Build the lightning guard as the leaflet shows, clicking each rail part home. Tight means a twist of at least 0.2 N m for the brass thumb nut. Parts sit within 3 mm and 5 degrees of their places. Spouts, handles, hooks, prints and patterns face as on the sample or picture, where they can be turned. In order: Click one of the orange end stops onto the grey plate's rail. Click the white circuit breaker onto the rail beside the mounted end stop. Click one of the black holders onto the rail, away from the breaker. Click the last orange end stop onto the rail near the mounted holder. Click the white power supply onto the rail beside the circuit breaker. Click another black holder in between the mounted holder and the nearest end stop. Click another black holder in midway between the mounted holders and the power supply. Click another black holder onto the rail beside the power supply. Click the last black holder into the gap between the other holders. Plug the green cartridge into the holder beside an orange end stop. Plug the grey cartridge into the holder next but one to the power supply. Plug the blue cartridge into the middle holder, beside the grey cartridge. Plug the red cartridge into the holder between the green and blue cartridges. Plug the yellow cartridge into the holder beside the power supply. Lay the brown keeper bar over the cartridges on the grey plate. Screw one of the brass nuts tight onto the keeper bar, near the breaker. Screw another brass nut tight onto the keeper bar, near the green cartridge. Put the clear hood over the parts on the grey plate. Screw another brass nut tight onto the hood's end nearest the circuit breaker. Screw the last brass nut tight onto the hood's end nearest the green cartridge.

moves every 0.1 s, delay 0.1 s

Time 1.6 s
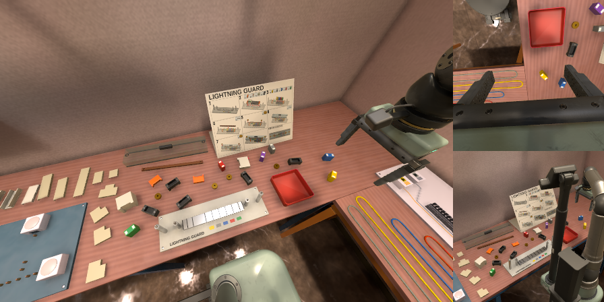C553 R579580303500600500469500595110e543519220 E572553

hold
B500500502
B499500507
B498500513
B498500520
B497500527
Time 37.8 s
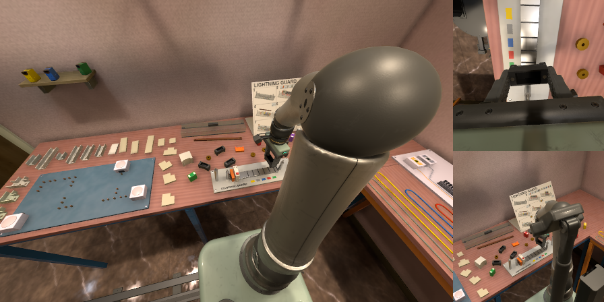C548 R546637356500600500470500595055e530521286 E488549

R500524500500507500500
R500512500
hold
hold
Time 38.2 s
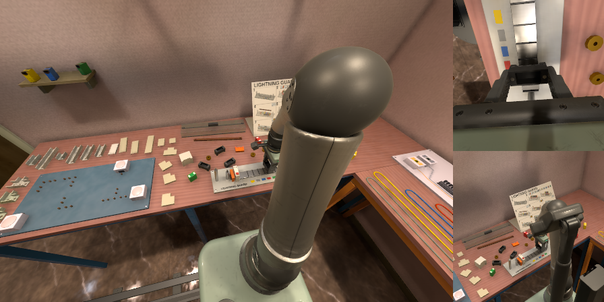C548 R546646356499600500479500598055e529523294 E488549

hold
R500506500
R500512500500500499500
R500512500
R500508500
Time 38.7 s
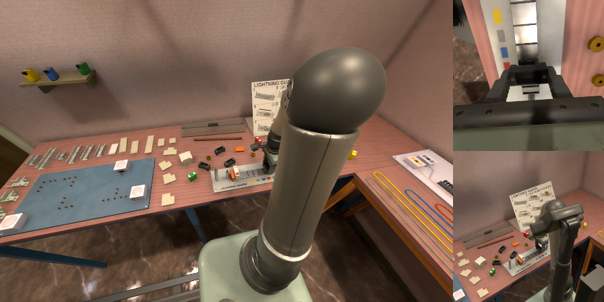C548 R546649356500600500478500598055e529524296 E488549

R500508500
R500510500
R500514500
R500517500
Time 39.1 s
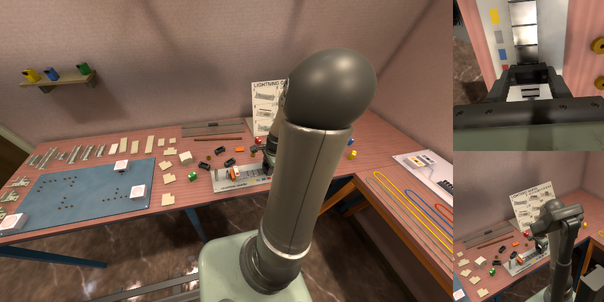C548 R546651356500600500478500598055e529525299 E488549

hold
R500512500
R500506500
R500499500
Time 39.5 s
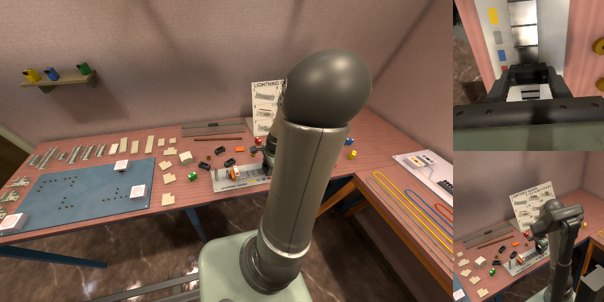C548 R546652356500600500479500598055e529525300 E488549

R500498500
hold
hold
R500498500500500500511
hold
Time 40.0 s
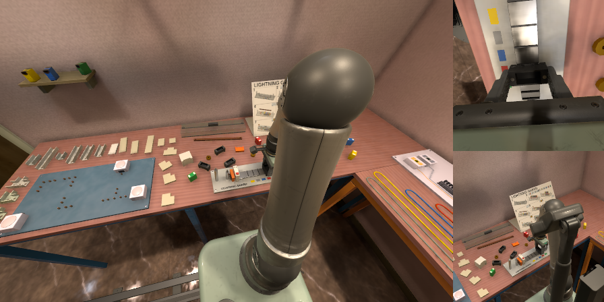C548 R546652356500600500479500598055e529525299 E488549

hold
hold
R500495500
R500485500500499500500
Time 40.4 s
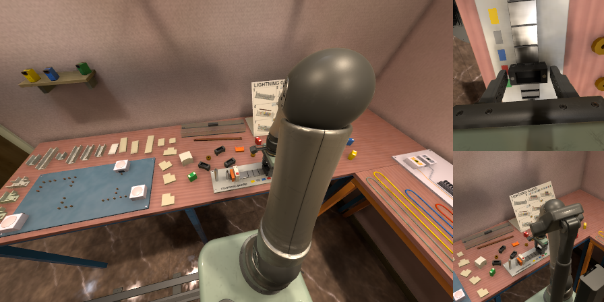C548 R546651356500600500479500598066e529525299 E488549

R499480501503495500500
R497481504506490500500
R495486507508486500500
R491492511508484500500
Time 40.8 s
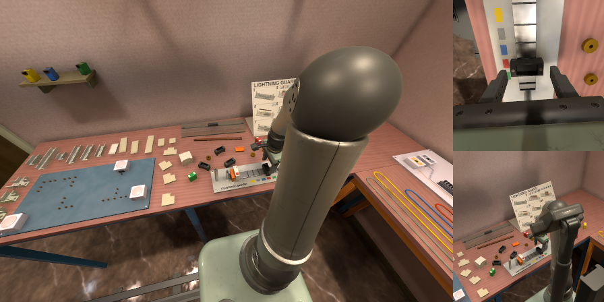C548 R546645356500600503473497596066e530522291 E488549

R489496514509483499497
R487497516509483498500
R486497516509484498500
R486498517509484498500
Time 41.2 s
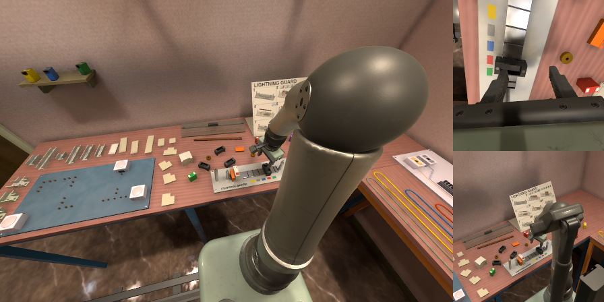C548 R541641362499598518448484584063e530521287 E488549

R486499517510484497500
R486499517510484496500
R485499517509485495500
R485499518509485495500
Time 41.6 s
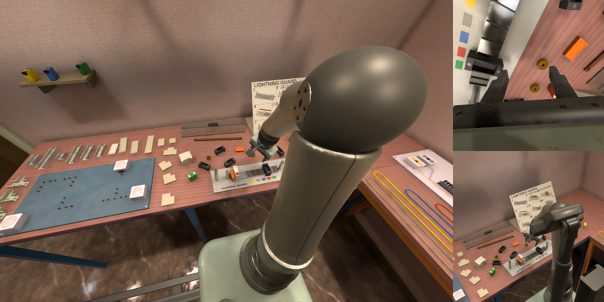C548 R535641370497595531428476566063e529521287 E488549

R485498518510484495500
R486498517510485494500
R486498517510486494500
R485499517509485493500
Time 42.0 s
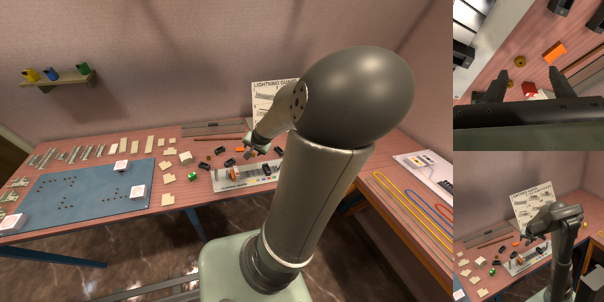C548 R528640377496590544413475543063e528522289 E488549

R486499516509486492500
R486498517510486492500
R486499516510486492500
R488501515510487492500
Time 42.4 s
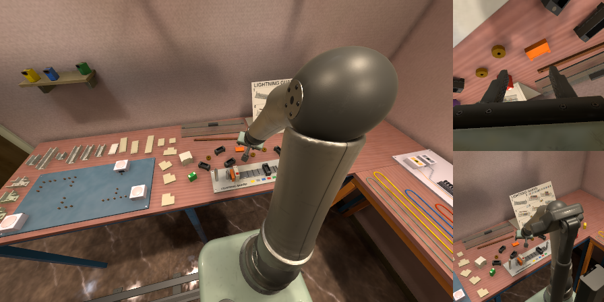C548 R522639385495583555404482520063e529523293 E488549

R487502514510487491500
R489503512510488491500
R492504509508490492500
R496505505506493494500e502504510
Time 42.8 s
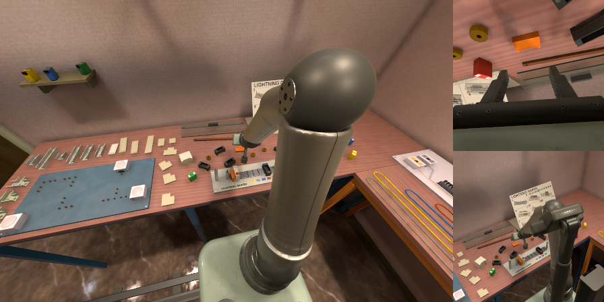C548 R516640391494575566400493498063e528524298 E488549

R498505503504496496500
hold
hold
hold
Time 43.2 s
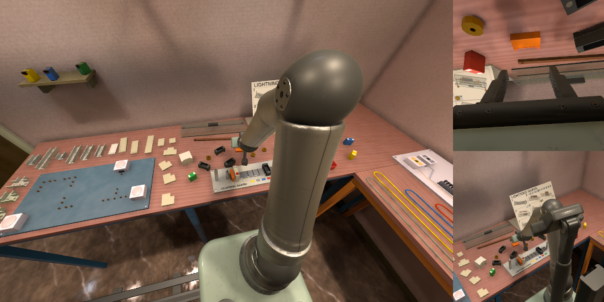C548 R515642393494571570400500491063e528526301 E488549

R501512499500499500500
R501524499
R501528500
R501525500
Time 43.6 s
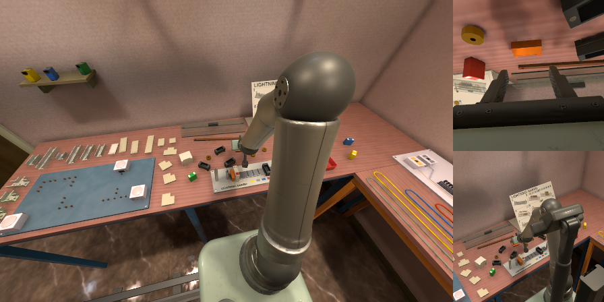C548 R516647392493571570400500490063e528528306 E488549

R501518500
R500511500
hold
R500502500
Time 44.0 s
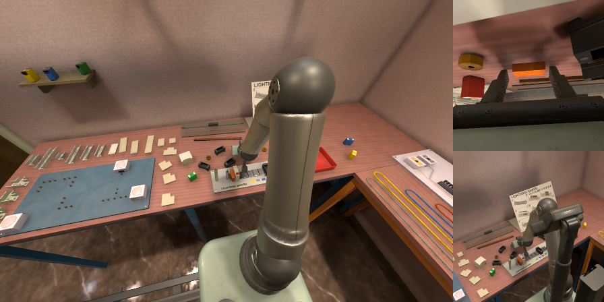C548 R516655393493571570400500490063e529532314 E488549

R500500500500500500460
R500500500500500500460
R500500500500500500460
R500500500500500500490
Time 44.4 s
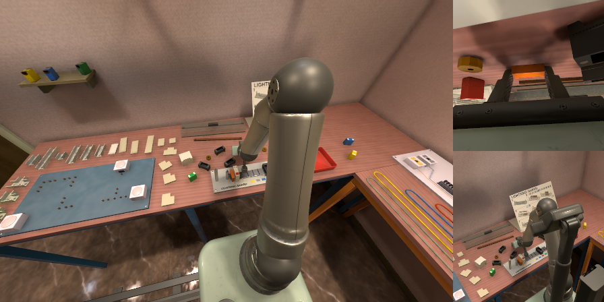C548 R516655393493571570400500490047e529532314 E488549

R500500500500500500490
R500500500500500500490
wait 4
R500492500499499498500
R501483500498497495500
R502476499497495490500
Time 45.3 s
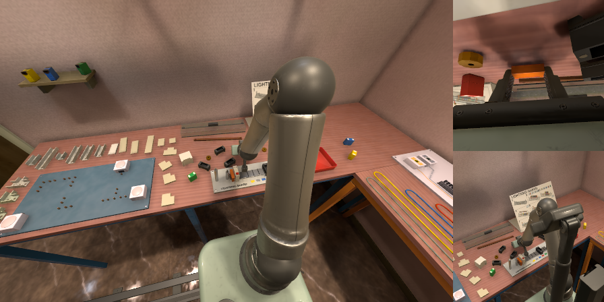C548 R516653392494572570401502489047e528531313 E488549

R502473499496494487500
R500475499497495489500
R500481500497496491500
R501485500497496492500
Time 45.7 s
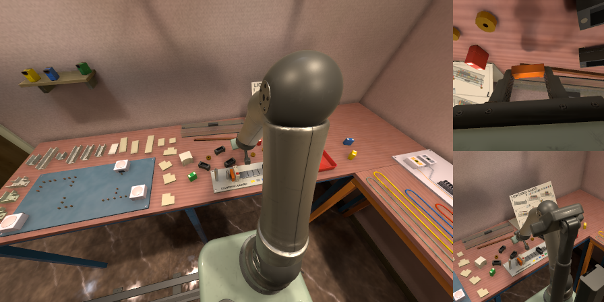C548 R516643392500575566403516481047e522526301 E488549

R501485500497496493500
R502486499497497493500
R500487500498497493500
R500487500498496494500
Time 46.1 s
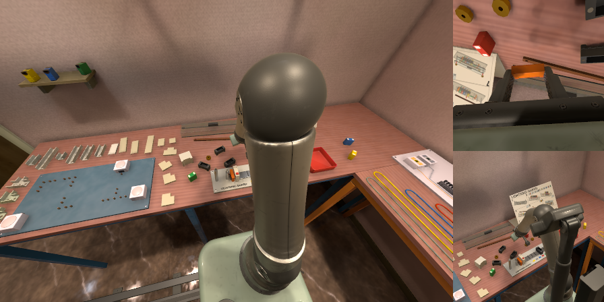C548 R517636392505578563407527474047e513525294 E488549

R501487500498497494500
R501486500498497493500
R500480500496495490500
R503472500494493487500
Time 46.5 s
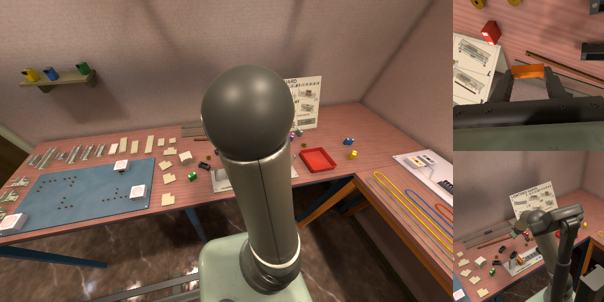C548 R517630392509579560412535467047e504525288 E488549

R502467499494491486500
R503467499493491486500
R504470498492492485500
R505475497492492485500e483506491
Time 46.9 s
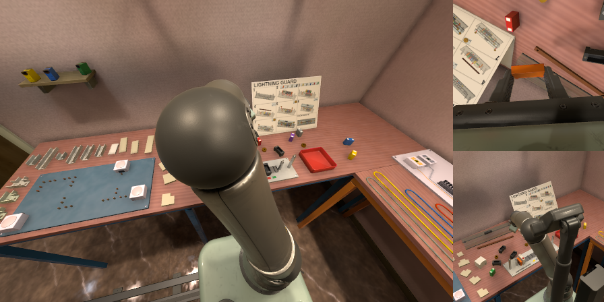C548 R518616391519582554426548452047e493527280 E488549

R507481495492491486500e489505494
R509488493492491487500e493503497
R511496491491491487500
R514502489491491487500
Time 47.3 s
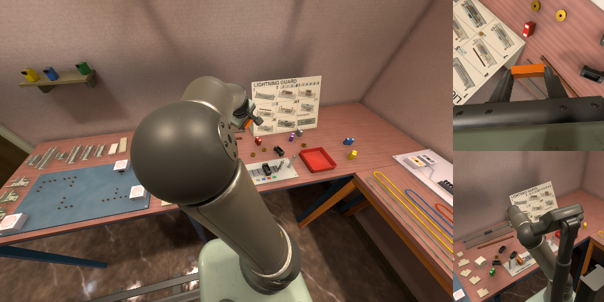C548 R521608388530583547445555437047e488529277 E488549

R516509487490491487500
R517515485490491487500
R519520484490491488500
R521522483489491488500
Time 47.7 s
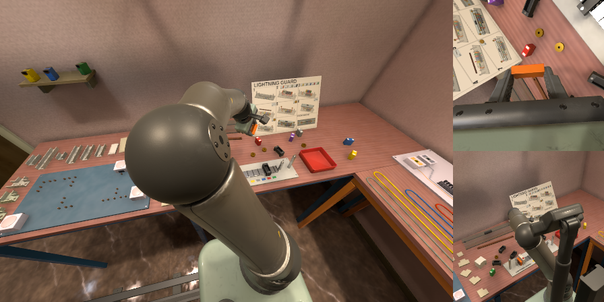C548 R527612383539583540464554424047e487530278 E488549

R521522483489491488500
R519522482489491489500
R520522482488491489500
R520522483488491489500
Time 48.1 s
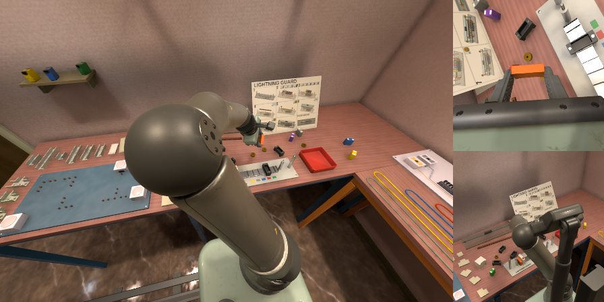C548 R537623375550581532487543411047e484532280 E488549

R520522483488492489500
R520522482488492490500
R520522482487492490500
R520522482487492490500
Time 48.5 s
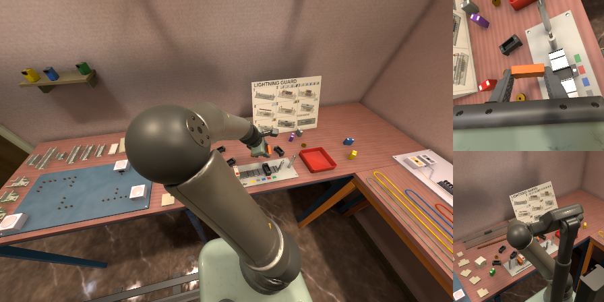C548 R547633367559577524505526404047e480535286 E488549

R519521483487492491500e486515517
R519520484487493492500
R515516487490494493500
R511512491493496495500
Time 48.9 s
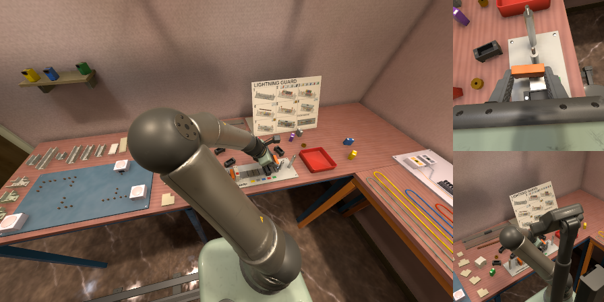C548 R555642360567572517518506402047e475541293 E488549

R506506494496498497500
R502502499498499499500
hold
hold
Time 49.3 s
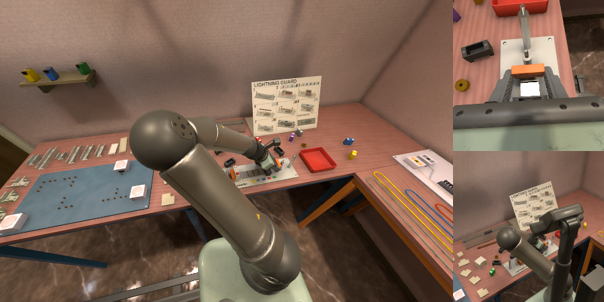C548 R557644358569570515522499402047e472544297 E488549

R499506500
R499512500
R500512500
R500509500
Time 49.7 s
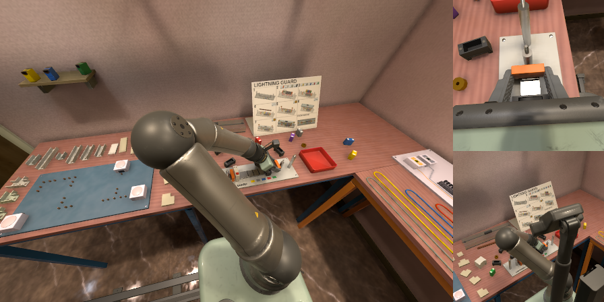C548 R557648358569570515521499402047e471546298 E488549

R500508500
R501508500
R502509500
R503511501
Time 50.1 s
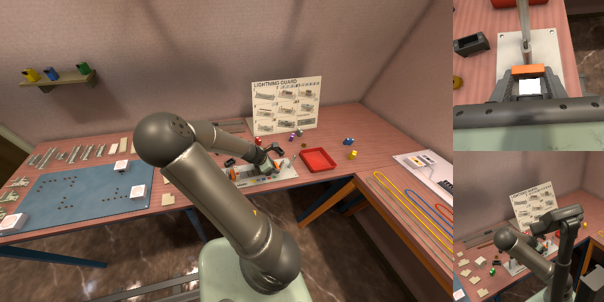C548 R557650358569570515522500402047e470548301 E488549

R503511501500500501500
hold
R502507501
R501503500
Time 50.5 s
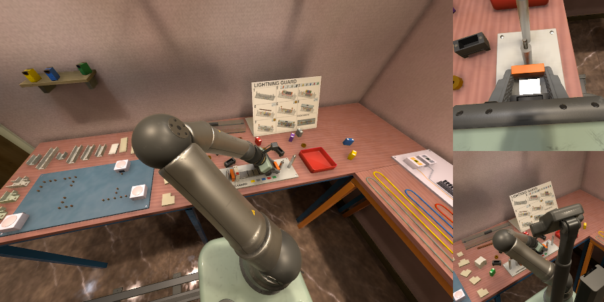C548 R557650359570569515521500402047e469549302 E488549

R500502500
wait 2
R500500500
R499499500
hold
R499498500
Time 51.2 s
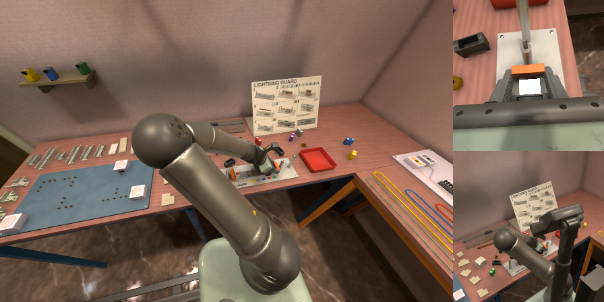C548 R557650358570570515521500402047e470549300 E488549

hold
hold
R499498500500500501511
hold
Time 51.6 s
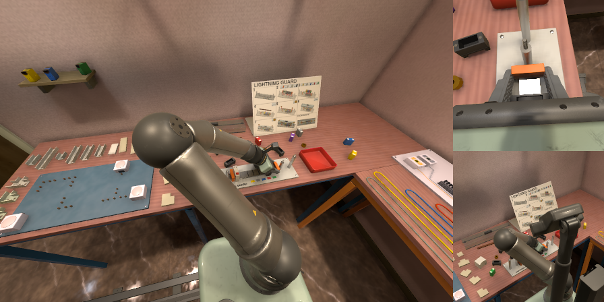C548 R557650358570570515521500402047e470548300 E488549

R499499500
hold
R500496500
R500486499
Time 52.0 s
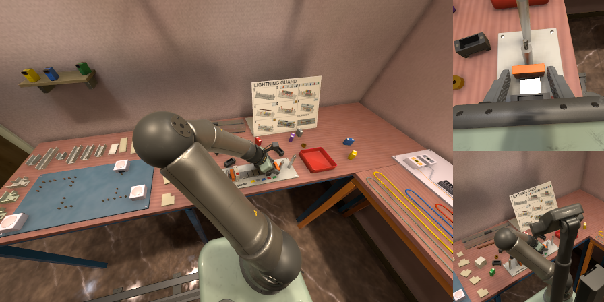C548 R557650358569571515521500402058e471547300 E488549

R497475500500503501500
R492466501501508504500
R480470502501513506500e516481479
R464483504501515506500
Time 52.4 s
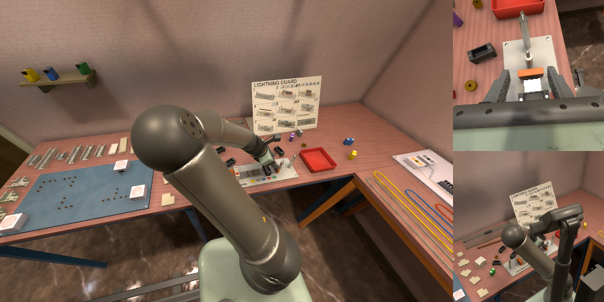C548 R554638358567574511513502401058e477540293 E488549

R451495508501516506513
R447500508501517506500
R446502508501517505500
R445503509501517504500e482516509
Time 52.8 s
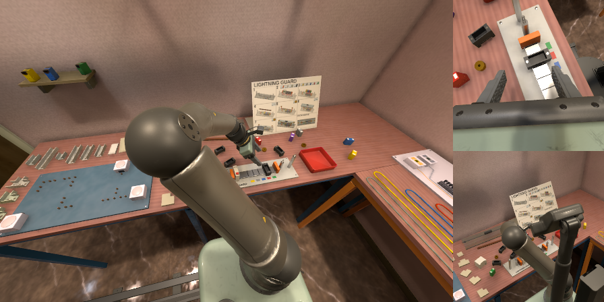C548 R533635361561579496488504401071e476539290 E488549

R445503509500517504500e480519511
R445504509500517504500e482520513
R446503509500517503500e484521514
R446503508499517502500e485522516
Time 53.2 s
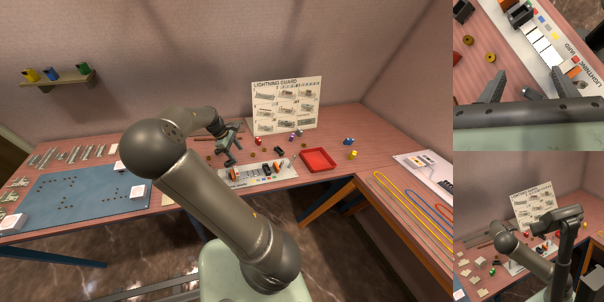C548 R509636365554582482464503407071e468547294 E488549

R446503508498517502500e486524518
R446503509498518501500e487526520
R446503509498518500500e488527521
R446502509498517499500e490528522
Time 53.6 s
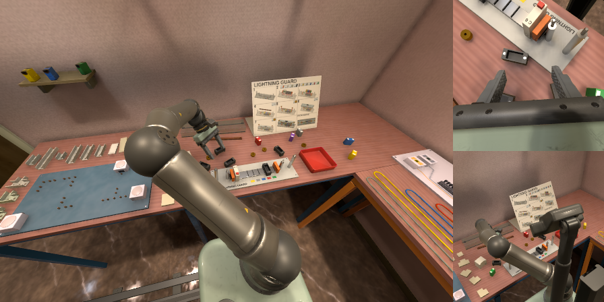C548 R485636368546583467441501420071e462557301 E488549

R446502509497517499500e492530525
R446503509497517499500e495531527
R447505509497517498500
R449506508496517497500e507531536
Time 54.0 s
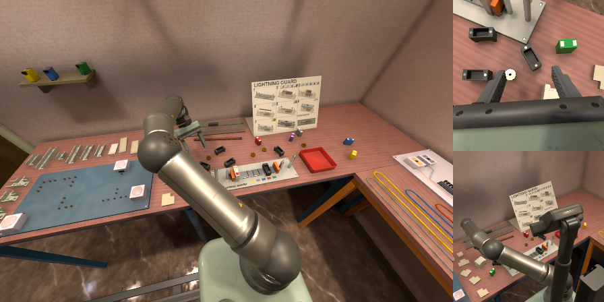C548 R461636372537580453423499437071e458569311 E488549

R459509507496515497500e515523536
R475511505497512498500e518513530
R488510503498508499500e514507519
R496506502e507503509
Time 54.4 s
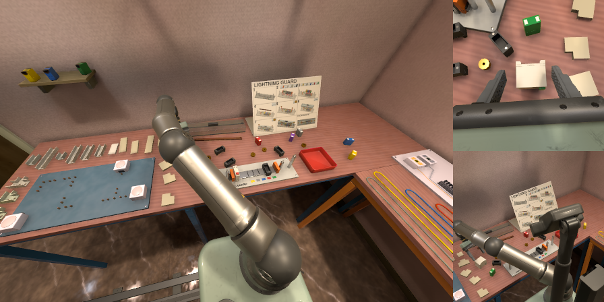C548 R445640374531576443412500453071e463579325 E488549

Re503499502
hold
hold
R501512500498500499500
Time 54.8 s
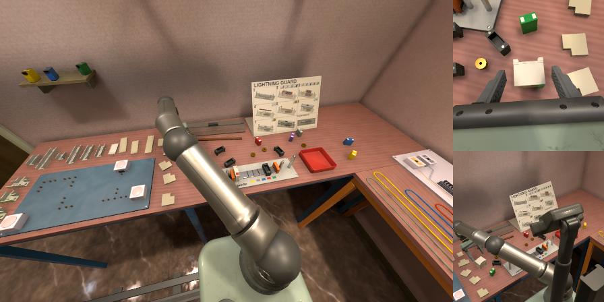C548 R445641374530576442411500454071e465580328 E488549

R501524500497500498500
R500528500496500498500e504518513
R500524499496500498500e507516514
R501518500
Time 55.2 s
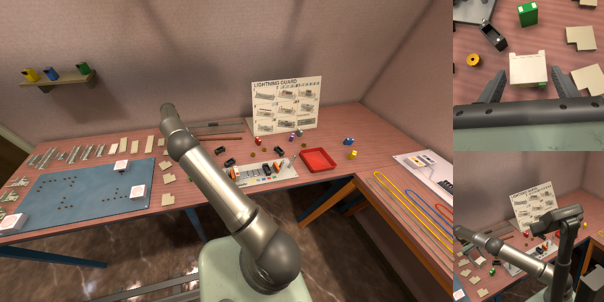C548 R445650374532572438411500454071e465585331 E488549

R500512500
R500505500
hold
hold
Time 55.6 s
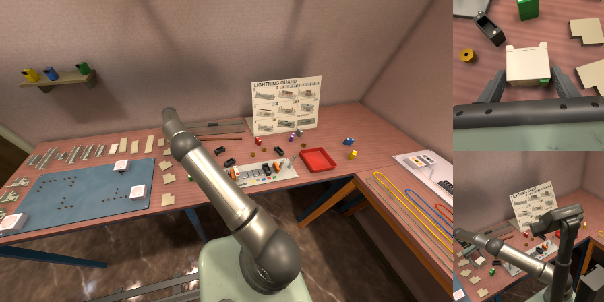C548 R445654374532571437411500454071e466589333 E488549

R500500500499500500460
R500500500499500500460
R500500500500500500460
R500499500500500500490
R500499500500500500490
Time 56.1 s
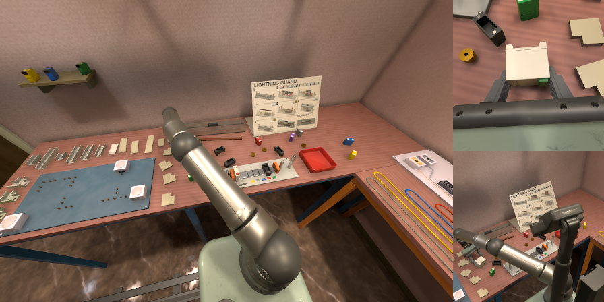C548 R445654374532571437411500454055e466589333 E488549

R500500500500500500490
hold
hold
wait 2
R500492500500499502500
